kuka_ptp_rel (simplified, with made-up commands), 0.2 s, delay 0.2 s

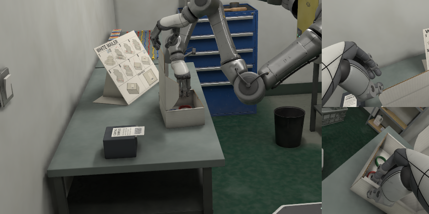R joints 91 52 -131 88 -5 34 67, 593 -166 941, -1 0 -100, -12 99 0, 4, tips 16 37 134, 24 56 135, 6 57 134, -11 55 132. L joints 51 13 -21 116 16 -102 53, 683 47 1215, 23 -33 -92, -97 -5 -23, 16, tips 17 -37 132, 25 -67 135, 6 -71 135, -11 -73 131. Torso joints 815. Base. Camera 733 1680 1580, -1 -94 -35, -100 4 -6

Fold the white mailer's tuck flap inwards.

R: PTP_REL {A1 0.10, A2 0.03, A3 -0.03, A4 0.07, A5 -0.01, A6 0.01, A7 0.06}
R: GRIP(0.0)
R: SET_middle({middle_x -0.4, middle_y 1.3, middle_z 1.2})
R: SET_ring({ring_x -0.1, ring_y 1.0, ring_z 0.6})
L: PTP_REL {A1 0.20, A2 0.07, A3 -0.24, A4 -0.04, A5 0.11, A6 -0.02, A7 0.32}
L: GRIP(27.2)
